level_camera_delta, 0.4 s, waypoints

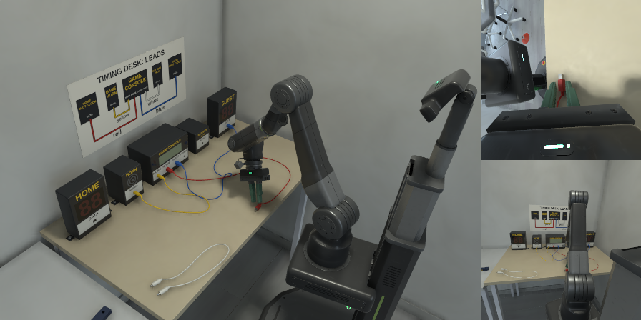R 112 1092 1212, 12 81 -57, -77 44 46, 18. Base. Camera 1131, 3 60 80, 100 -4 0

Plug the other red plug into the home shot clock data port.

R501517499500500500500 B500500500
